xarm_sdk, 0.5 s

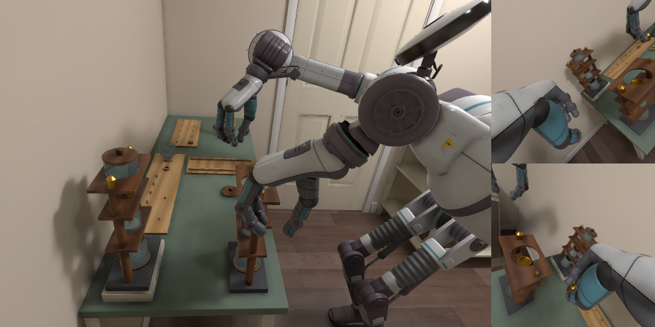R 696 95 341, 1 0 -100, 84 54 1, 9, tips 21 42 153, 34 69 154, 9 73 154. L 645 471 357, 0 2 -100, -97 25 0, 25, tips 21 -35 153, 34 -81 155, 8 -81 154. Base. Camera 745 845 679, -10 -87 -49, -99 7 8
right.set_servo_cartesian([696.1, 95.3, 340.5, 179.7, 0.3, 122.7])
right.set_gripper_position(62)
right.move_thumb(20.6, 41.7, 152.8)
right.move_index(34.1, 68.6, 153.8)
right.move_middle(8.9, 73.1, 154.3)
left.set_servo_cartesian([644.6, 471.0, 357.5, -180.0, 0.9, -104.4])
left.set_gripper_position(182)
left.move_thumb(21.0, -35.2, 153.4)
left.move_index(33.9, -81.0, 154.7)
left.move_middle(8.5, -81.1, 154.4)
base.move(0.0, 0.0, 0.0)

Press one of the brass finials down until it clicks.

right.set_servo_cartesian([646.6, 166.8, 350.6, 179.9, -0.1, 124.2])
right.set_gripper_position(0)
right.move_thumb(20.1, 49.5, 150.8)
right.move_index(33.8, 67.5, 153.4)
right.move_middle(8.6, 66.3, 151.6)
left.set_servo_cartesian([644.5, 470.7, 357.5, -180.0, 0.9, -104.3])
left.move_thumb(21.1, -34.5, 153.4)
left.move_index(33.9, -81.4, 154.8)
left.move_middle(8.5, -81.0, 154.4)
base.move(0.1, 0.0, 0.0)
